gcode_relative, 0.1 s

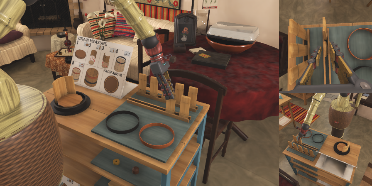R 689 -311 135, 1 -42 -91, -100 -1 0, 26. Base. Camera -274 -741 766, 72 46 -51, 53 -85 -1

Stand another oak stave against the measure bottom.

G91 G1 X0.0 Y0.0 Z0.0 A0.0 B0.0 C0.0 S19.9
